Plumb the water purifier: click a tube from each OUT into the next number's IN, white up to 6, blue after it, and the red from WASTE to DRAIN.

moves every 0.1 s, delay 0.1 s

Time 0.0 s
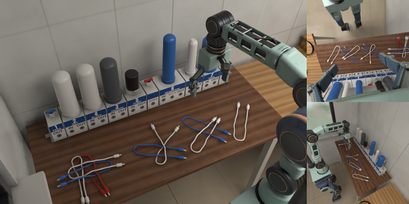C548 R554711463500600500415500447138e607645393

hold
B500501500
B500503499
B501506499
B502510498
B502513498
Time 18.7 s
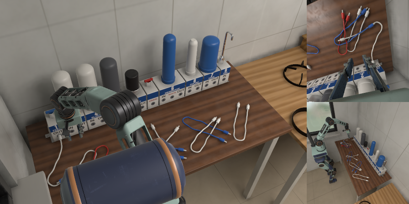C548 R416781457496599515403500474036e478668398

R515517492503530500500
R515517492503531500500
R515517493504532500500
R515517493504533499500
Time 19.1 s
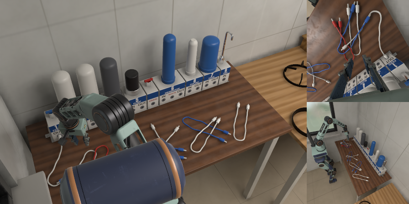C548 R423788454504598521402500521036e472667392

R514517493503533498500
R515517493503533498500
R515517493503532498500
R514517494503531498500
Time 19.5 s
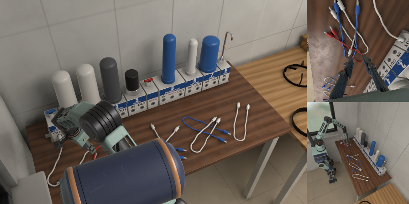C548 R430796451517596520424500566036e464671388

R513516495502528498500e486513502
R511515495501525498500e489512504
R511516496501519498500e490512504
R510517496501512499500
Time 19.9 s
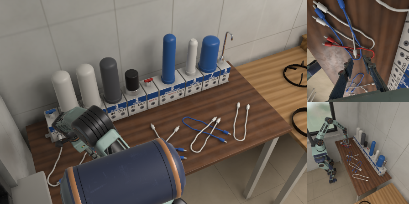C548 R435803448527595514454500589036e458676389

R507515497501506499500
R503511499500502500500
R501506499
hold
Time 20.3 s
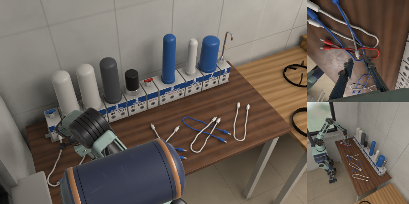C548 R437808448528595513459500591036e456678390

hold
hold
R499506500502502495485
R498511500504504490500
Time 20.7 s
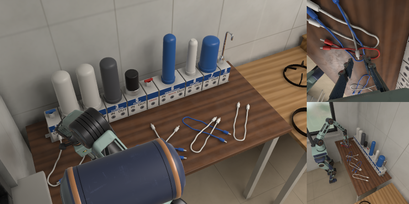C548 R437808448531594513460500592035e454680390

R496514500505505487500
R498515500506505487500
R499515500504503492500
R499514500
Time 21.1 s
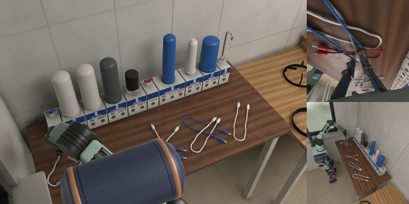C548 R436815447547587517466500594021e443693387

R501510501
R500507500
hold
R500501500
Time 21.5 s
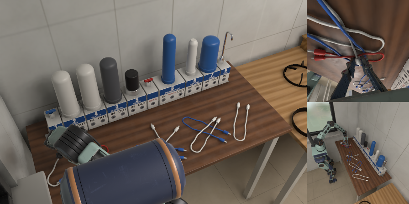C548 R436818448547587517466500594021e442695388

hold
hold
R495499499499500502500
R491498498499499503500
R493500498
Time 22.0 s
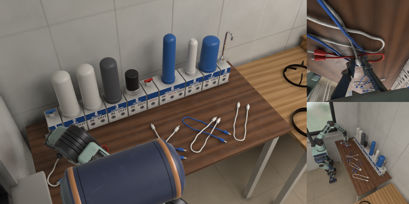C548 R435818447545588516466500594021e443694388

hold
hold
R500501500
hold
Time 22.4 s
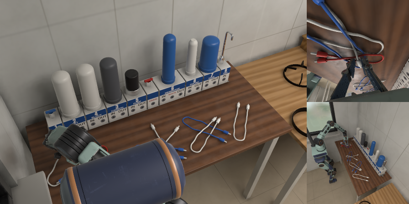C548 R434818447545588517465500594021e443694388

hold
hold
R500500500500500500479
hold
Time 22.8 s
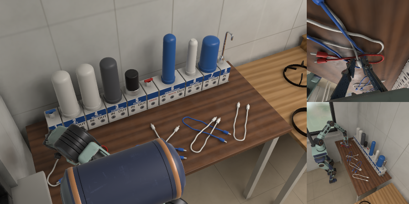C548 R434818447544588517466500594020e443694388

hold
hold
hold
hold
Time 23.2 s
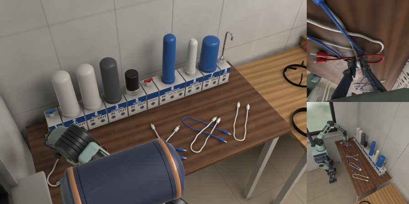C548 R434818447545588517466500594014e443694388

hold
hold
R500488500
R500476500500499500500
R498466501499493501500
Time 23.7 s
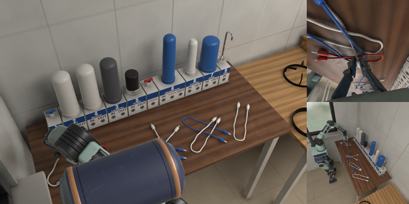C548 R433813447544588517465499594014e444691387

R496463503499485501500
R494467505499479501500
R491476507499476502500
R488484511498474502500
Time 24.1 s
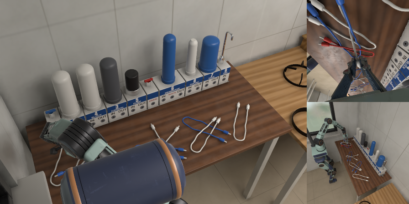C548 R431800449535590527439500579014e451678382

R486489514498473502500
R484493515498474502500
R482495515498474502500
R482497516498473501500
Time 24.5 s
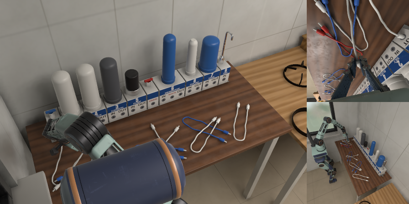C548 R424796456520591536413500549014e457674384

R483499516498473501500
R483501516497474501500
R483502517497474501500e517502524
R483504517497474501500
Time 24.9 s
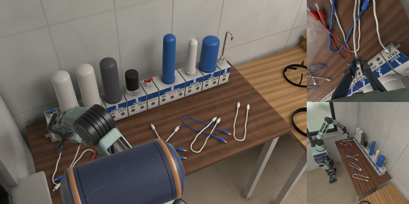C548 R416796463504593537401501510014e463674392

R484507516497473501500
R485512515498473500500
R487516514498475500500
R487523516498480500500
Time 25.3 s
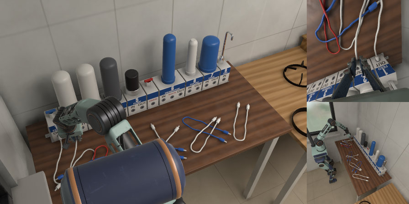C548 R410801469491594532404500471014e468679404

R487528519499487500500
R489528519499493500500
R492522517
R494513513
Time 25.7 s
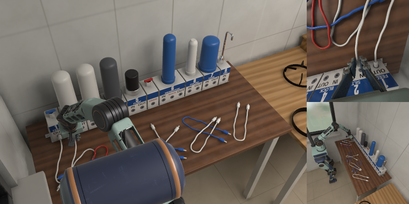C548 R405813478487595528409500459014e468692414

R496506509
R498502505
hold
hold
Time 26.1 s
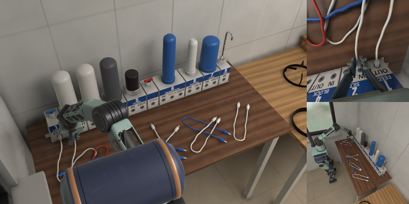C548 R404814480487595528409499459014e467695415

hold
R500501502
R499503505
R499502505
R499500504
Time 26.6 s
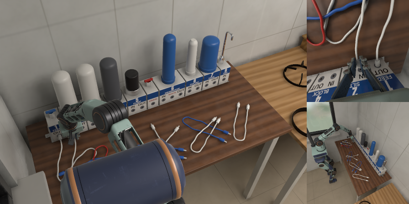C548 R404815482487595528409500459014e467696416

R498498503501500500500
R498499504
R497499505
R498500505
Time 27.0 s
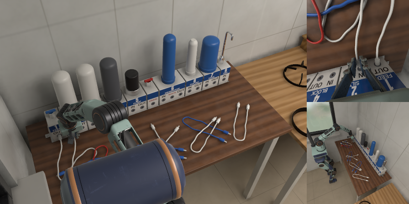C548 R403815483487595529409500459014e466697416

hold
hold
R498499506
R496498509501500500500
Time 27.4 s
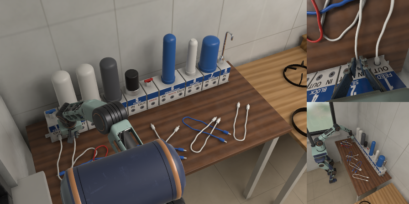C548 R402815483487595529409500459014e466698416

R496497511502500501500
R496497511
R494496514503500502500
R494495515
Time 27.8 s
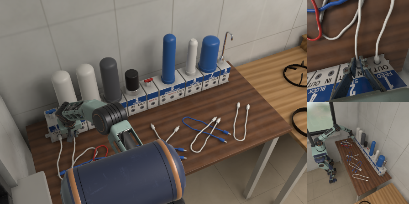C548 R401815486487595529409500459014e466700417

R495495513
R495496512
R497497508
R499498504502500501500
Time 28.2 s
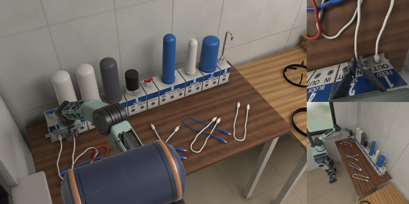C548 R401815486487595529409500459014e466700417

R500499501
R501499499500500500500
R501500498
hold
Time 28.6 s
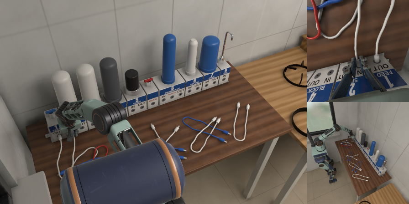C548 R401815486487595529409500459014e466699417

hold
R501500500
R500500501499500500522
R500500502
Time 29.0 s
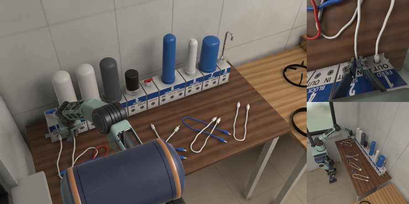C548 R401815486487595529409500459015e466700417

hold
hold
hold
hold
R500498499
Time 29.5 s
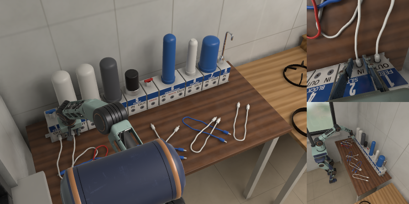C548 R401815486487595528409499459036e466700417

R502490494
R504480489501499500500
R506470480501494500500
R508467472500487499500
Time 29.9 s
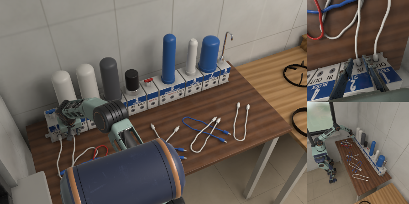C548 R402808483486595529410500457036e469691414

R509473471499479499500e530470497
R508482473499472499500e536480506
R507489475500469500500
R506493474499468500500
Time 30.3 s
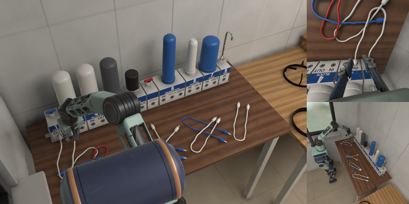C548 R406798470478595523430501429036e483680413

R506495473499467499500
R507497474499467499500
R507499473499468500500
R506499473499468500500
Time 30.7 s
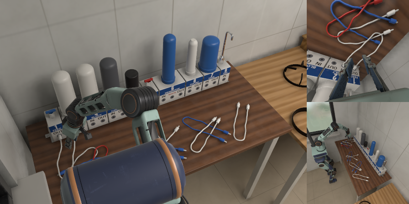C548 R408796458470595509472501404036e496680418

R506500474499468500500
R506501473499468500500
R506501473500468500500
R505500473500468499500
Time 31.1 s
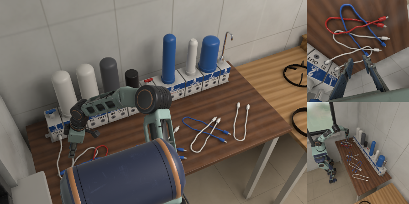C548 R411795446469595494521500402036e504685423

R505501473500468499500e508517512
R505503473499468500500
R505504473499468500500
R505504473500468499500
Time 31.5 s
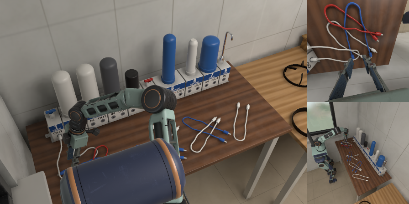C548 R413796434476595480564500423036e506692428

R504505473500469499500
R504507473500469500500
R504511474500472500500
R504513476500477500500
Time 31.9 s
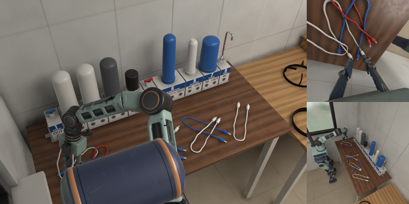C548 R415799422488595472592501461036e503697430

R504516477500483499500
R503517482500490500500
R502515488
R501511495e499508503
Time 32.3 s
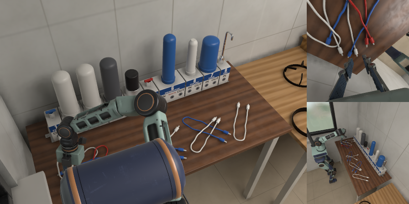C548 R416806413494595470599500483036e499700431

R501506499
R500502500500500500500
hold
R500500500
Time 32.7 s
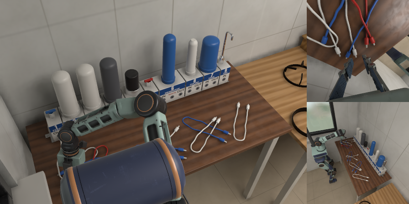C548 R416808413494595470599500483036e499702431

R500501501499500500487
R499507501496502500500
R497514501494503501500
R497518502492504502500
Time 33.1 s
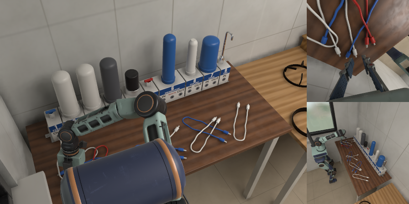C548 R416810413494594466598500481023e499706433

R498519502491504502500
R498518502
R499515500
R499510499500500500500
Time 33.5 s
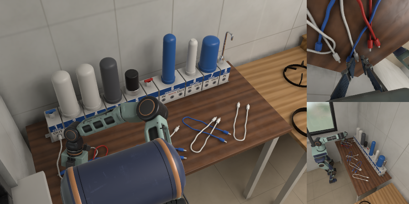C548 R415818414490590458597500477023e500715436

R500507500
hold
hold
R500501508500500500500
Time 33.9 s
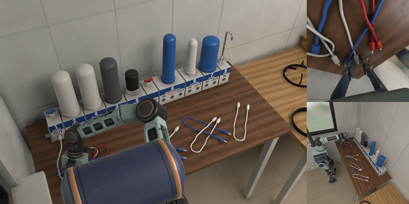C548 R415820413490590457597500477023e500716436

R499500514499500500500
R499501511
hold
R500502501
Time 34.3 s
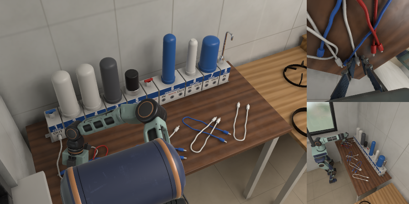C548 R415820417490589456597500477023e500718436

hold
hold
R499501503500502500500
R498500505500504500500
hold
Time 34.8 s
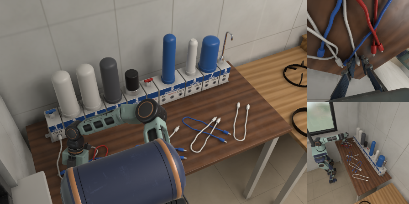C548 R414820418489589456597500476023e500718436

R499502501
R500502500500501500477
hold
hold
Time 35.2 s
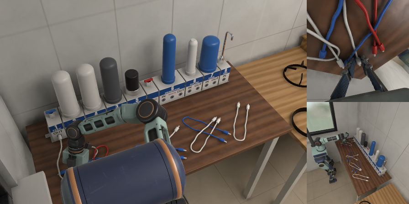C548 R414820418488589456596500473020e500718436

hold
hold
hold
hold
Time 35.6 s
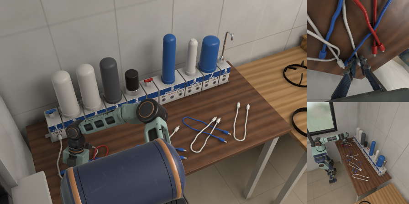C548 R414820418488589456596500473014e500718436

hold
R500489500
R500475502
R499459510501502500500e509479496
R499450519500505500500e512479496
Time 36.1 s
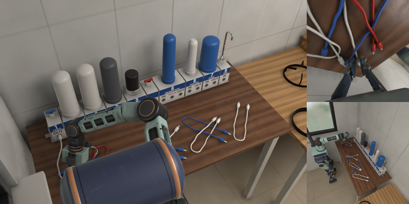C548 R414813419488589457596500473014e502712435

R499447528500510500500
R499446533500516500500
R499448535501522499500
R498449537501526499500
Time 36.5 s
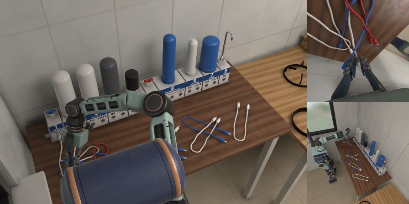C548 R414789432480590461589500454014e509699431

R498449536501527499500
R498448535502527499500e510471485
R499445531502527499500
R499443528501528499500
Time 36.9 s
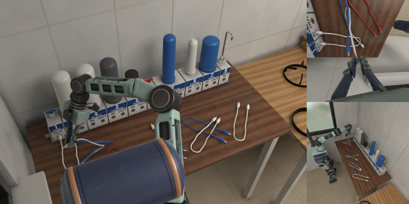C548 R413766448468591474563500422014e513686424

R499441524501528499500
R499442520501527499500
R499440516500527498500
R499438513500527498500
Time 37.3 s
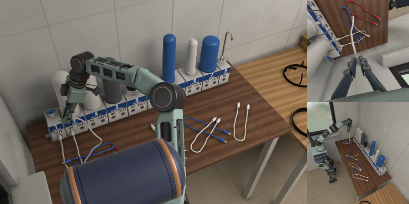C548 R413740458462592490524500403014e511672413

R503439511501527498500e491478475
R512441510500528498500
R529453506500528499500
R545472501500527499500
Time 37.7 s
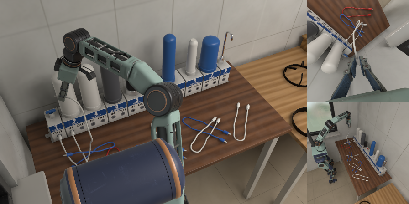C548 R417713463463593506483500402014e510661401

R554498497499528498500
R552523495498528498500
R537544498498527498500
R521555503499527497500
